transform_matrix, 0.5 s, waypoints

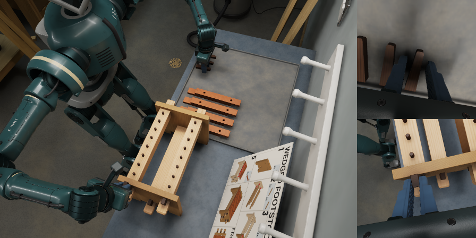R 364 -430 1045, 0 49 -87, 100 0 0, 11. L 390 253 838, 1 0 -100, -1 -100 0, 30. Base. Camera 663 -594 1863, -24 46 -86, 93 37 -7
right matrix: 0.000 1.000 -0.002 0.364 0.874 0.001 0.486 -0.430 0.486 -0.002 -0.874 1.045; gripper: 0.011
left matrix: 1.000 -0.006 0.006 0.390 -0.006 -1.000 0.004 0.253 0.006 -0.004 -1.000 0.838; gripper: 0.030
base: 0.000 0.000 0.000

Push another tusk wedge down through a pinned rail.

right matrix: -0.002 1.000 0.002 0.364 0.874 0.000 0.486 -0.428 0.486 0.003 -0.874 1.019; gripper: 0.001
left matrix: 1.000 -0.012 0.002 0.390 -0.012 -1.000 -0.006 0.253 0.002 0.005 -1.000 0.839
